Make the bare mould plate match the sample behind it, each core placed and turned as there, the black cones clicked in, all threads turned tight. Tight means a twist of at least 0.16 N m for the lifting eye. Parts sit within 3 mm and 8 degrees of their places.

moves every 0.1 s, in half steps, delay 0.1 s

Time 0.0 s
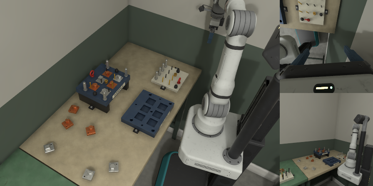C547 R610708552500600499529501596110e603628463

hold
B499500503
B498500510
B496500521
B494500535
R498500500 B491500549
B489499563
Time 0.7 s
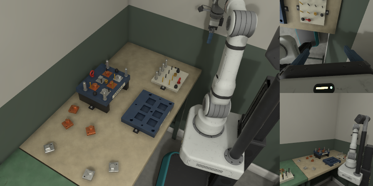C547 R608708552500600499527501596110e604628462

R498500500 B487499575
B486499586
B484498596
R500500500 B483497605
B483497613
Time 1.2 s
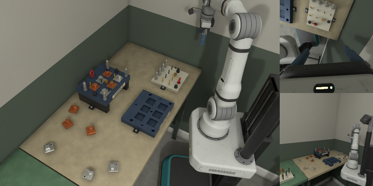C547 R596708548500600499511501599110e606628458

R498500498500498500500 B482496617
B481494620
R500500500 B481493621
B482494616
B484493609
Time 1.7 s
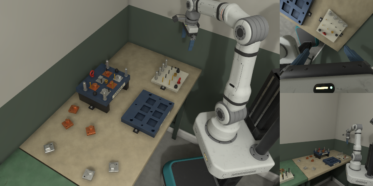C547 R572708533501600499477501597110e610628452

B483489599
B484490588
R501500504 B488492579
R496496489 B488489568
B488487553
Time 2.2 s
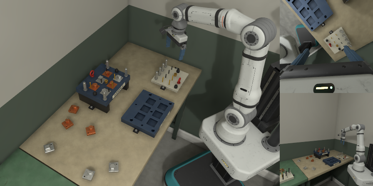C547 R553708510501600500448501586110e615628445

R501504513 B492490540
R500498492 B494489533
R500500498500502500500 B496488523
B500488514
R500500498 B505488506
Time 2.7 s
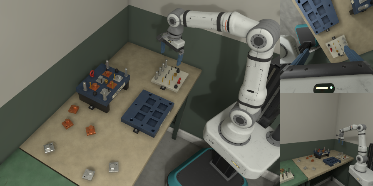C547 R549708502501600500437501578110e619628445

B512488504
R500500502 B520488504
B530489507
B538490513
B546491516
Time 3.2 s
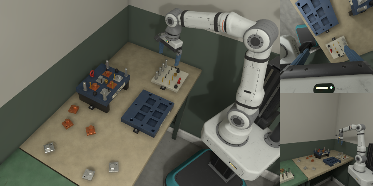C547 R547708501501600499439501579110e615628442

B552492517
B556493518
B559493519
B560494519
B560495519
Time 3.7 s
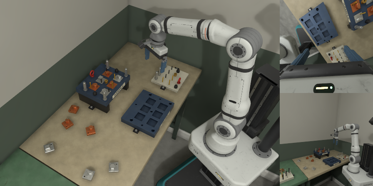C547 R526708486501600499439501579110e595628428

B558496519
B554496519
B548497519
B541497520
B533498520
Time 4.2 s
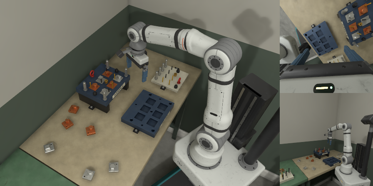C547 R506708471501600499439501579110e574628412

B525498520
B515498519
hold
hold
hold
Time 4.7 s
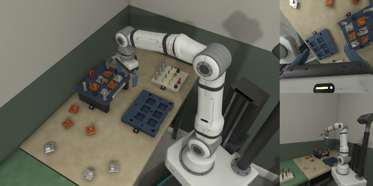C547 R495708461501600499438501578110e565628405

hold
hold
hold
hold
R497508505500506500500 B500500500
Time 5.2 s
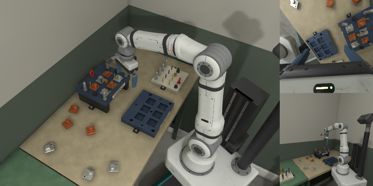C547 R495708461501600499437501578110e565628405

R491516512500514500500
R482526525500526500500
R474532537500538500500
R462536551500554500500
R454540562500566500500
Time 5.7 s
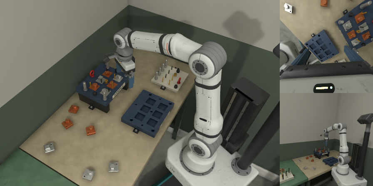C547 R492713465501600499451501587110e561630409

R450542569500572500500
R450544569502574500500
R450542569502574500500
R453538566502572502500
R459534557500562502500
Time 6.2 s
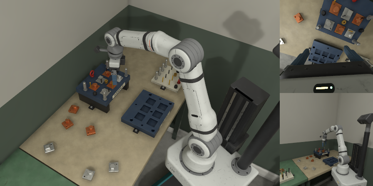C547 R480723482501600499510500599110e546638423

R469530547500548500500
R479522530500532500500
R486514519502520500500
R492504509502510500500
R498500502
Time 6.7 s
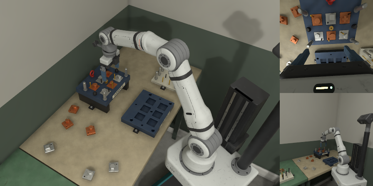C547 R473730492501600499547500588110e538645432

hold
hold
hold
R497504493500500500460
R494508482500500500460
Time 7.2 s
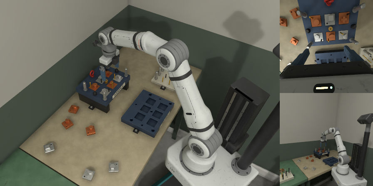C547 R472730493501600500548500588110e538645432

R485512464500500500460
R478514450500500500460
R470518430500498500460
R463520414500498500460
R461524404500498502463
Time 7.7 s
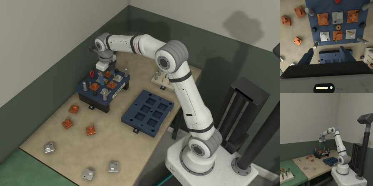C547 R468733483501600500548500588078e536644428

R460526403
R461528406
R459532405
R461536404498498500500
R461540408
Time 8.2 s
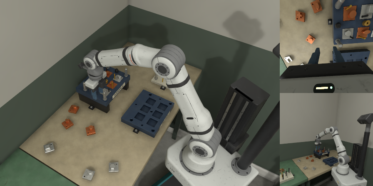C547 R458740459500600500547500588041e532643419

R466540421500498500500
R473536437
R483526455
R489516473
R496508489
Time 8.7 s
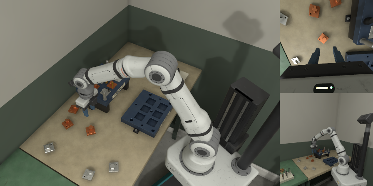C547 R450749441501600501546499589041e526645413

hold
R500500500
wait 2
R500502500
R500514500e500516500
R500532500e500532500
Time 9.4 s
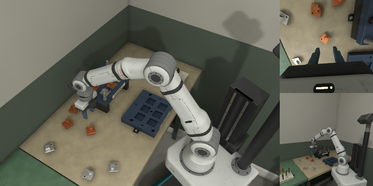C547 R450751439500600500546500589041e526645412

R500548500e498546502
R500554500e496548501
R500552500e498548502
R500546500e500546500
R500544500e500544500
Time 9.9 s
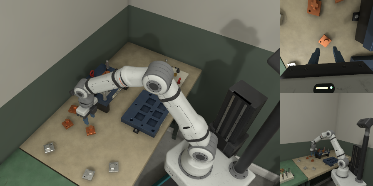C547 R450763439501600500546500589041e525655412

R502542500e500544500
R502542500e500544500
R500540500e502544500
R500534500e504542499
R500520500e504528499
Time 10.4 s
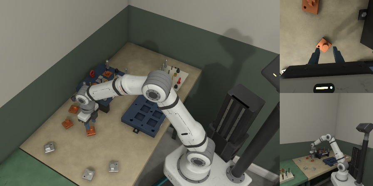C547 R450774439501600500546500589041e525667412

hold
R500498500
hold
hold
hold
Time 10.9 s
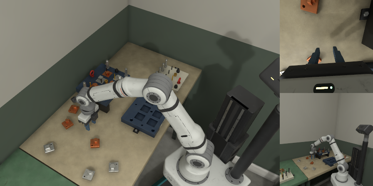C547 R450775439500600500546500589041e526670412

R501498494
R505496487500498500500
R512494472500496500500
R519496459500494500500
R527496442500494500500
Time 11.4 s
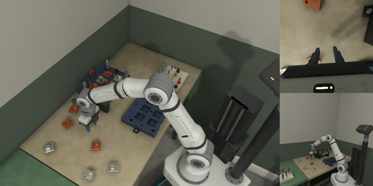C547 R452774435501600500544500590041e527669411

R531500433498492500500
R528502435498492500500
R524506448
R516506465500496500500
R511504480
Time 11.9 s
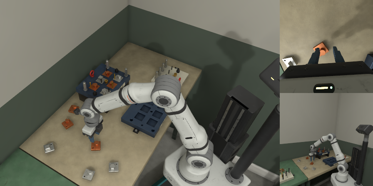C547 R458775421501600500540500592041e533664404

R504502491
hold
hold
hold
R504504491500504498500
R510510484500508498500
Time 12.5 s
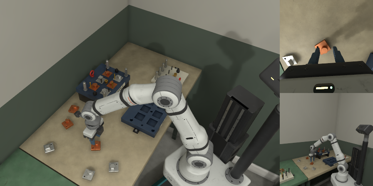C547 R459775419500600500539500592041e533664403

R508518483500508500500
R503524495
R500524500
R500520500
R500510500
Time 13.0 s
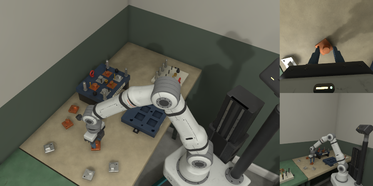C547 R460780416501600500543500590041e532665402

hold
hold
R500500500500500500460
hold
hold
hold
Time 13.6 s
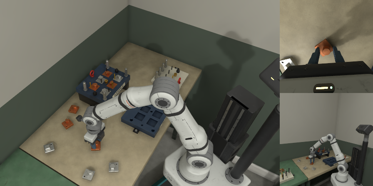C547 R460781416501600500543500590039e531665402

hold
hold
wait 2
R500496500
R500492500
R503484503
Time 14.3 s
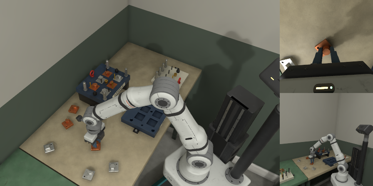C547 R460781416501600500543500590023e531665402

R510480508500502500500
R523476517500506500500
R535472528500512500500
R552470542500516500500
R570470556500522500500
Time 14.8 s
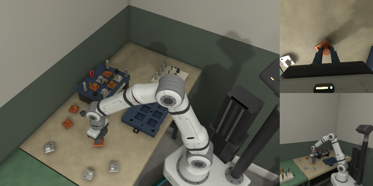C547 R465776420501600500548500588023e536662403

R581472562500524500500
R584472565500526500500
R584476565500526498500
R582478565500526498500
R582484565500524500500
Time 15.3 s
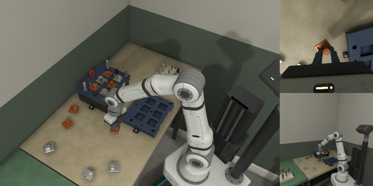C547 R485770436501600499565500576023e552657405

R584488565500524500500
R584494567500526498500
R584498567500526498500
R575504561502522500500
R565506551502518500500
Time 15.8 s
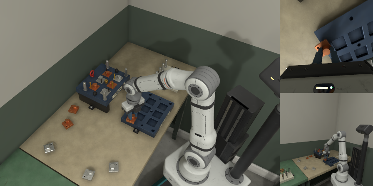C547 R506768452501600499580500560023e563654406

R547508537500514498500
R529510525500510498500
R515506514
R507502506500502500500
R502498500
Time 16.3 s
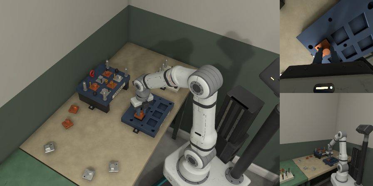C547 R515770459501600499585500552023e566654408

hold
hold
hold
R500500498
R500504498502502500500
R502510498
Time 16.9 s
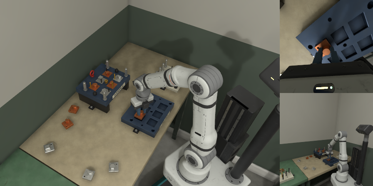C547 R515771459501600499585500552023e566654408

R500516498
R500518498
R500514500
R500510500
R500508500
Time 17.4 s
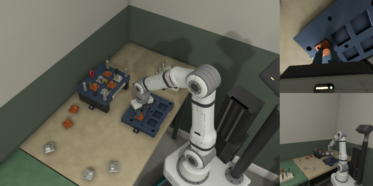C547 R515774459501600500586499551023e564654409

hold
hold
hold
R500500500500500500513
hold
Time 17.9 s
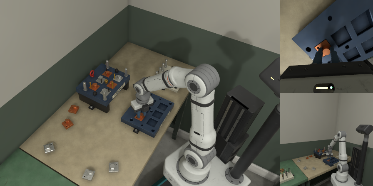C547 R515776459501600500586499551023e564654410

hold
hold
R500494500
R500484500
R500474500
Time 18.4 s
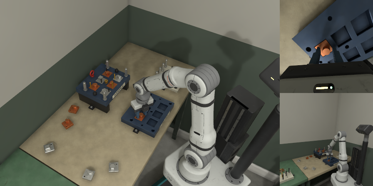C547 R515775459501600500586499551036e564654410

R500468500
R499468496
R496474489
R489482473
R481490457500498500500
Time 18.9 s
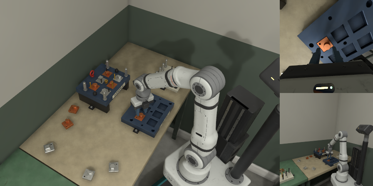C547 R515769458501600500586499551036e567653406

R473494437500496500504
R464498419
R459500407498496500500
R456502402
R456504402498496500500
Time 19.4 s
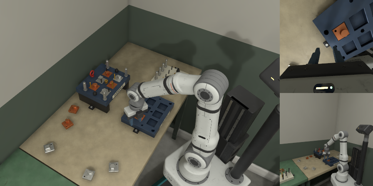C547 R507767439501600500584499554040e569652400

R458506401500496502500
R458508401500496502500
R456508402
R456508402498496500500
R456508402
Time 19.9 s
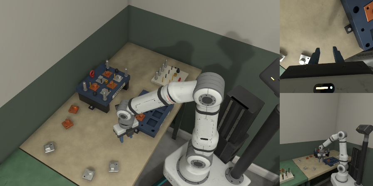C547 R496769415501600501583499556040e567653397

R458508401498496500500
R456508402498496502500
R460506410498496502500
R467506425
R475504445500498500500
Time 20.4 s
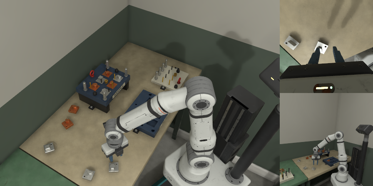C547 R486771392501600501581499559040e559654393

R483504464
R492502480
hold
hold
hold
hold
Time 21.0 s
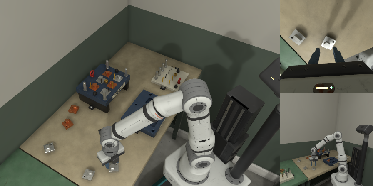C547 R483771385501600501580499559040e555655391

R500512500
R500528502
R500540502
R501540504498502500500
R502532502
R500522502500502500500
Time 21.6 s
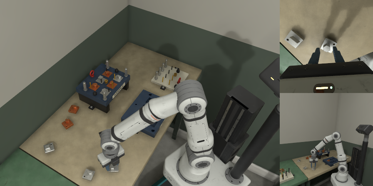C547 R483778385501600500581499559040e550656391

R500512500
hold
hold
R500498500500500500460
hold
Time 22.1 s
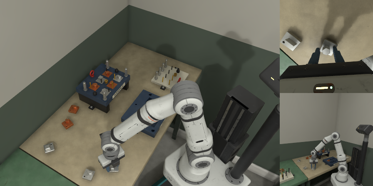C547 R483781386501600500581499558040e548657390

hold
R500500500
hold
hold
hold
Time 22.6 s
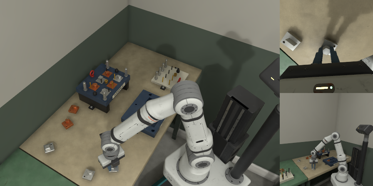C547 R483781386501600500581499558022e548657390

R500496500
R500490500
R505484507500502502500
R511480515500504502500
R522478529500508500500
R532474544500512498500
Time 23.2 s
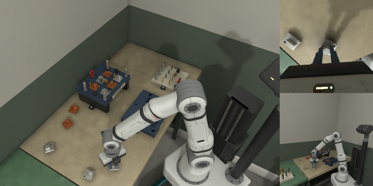C547 R484778387500600500582500557022e551656391

R544474563500516500500
R555476577500520500500
R560476584500522500500
R560478584502522498500
R560478584502522498500
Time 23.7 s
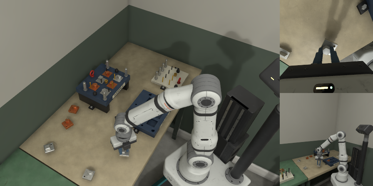C547 R496772404501600499590500543022e564653395

R560480584502522500500
R560480584500524500500
R561484585500524498500
R560488584502522498500
R560494584502522498500
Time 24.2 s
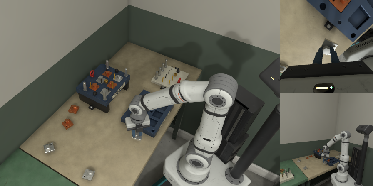C547 R512768425501600499597500524022e576652395

R561498585502522500500
R560500583500522500500
R552504573500518498500
R541508558500516498500
R526508540502510498500
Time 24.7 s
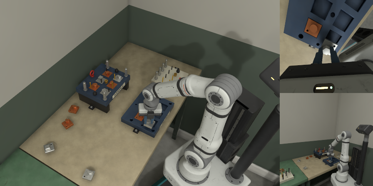C547 R526769444500600499600500507022e578652395

R515506524502506500500
R508504512
hold
hold
hold
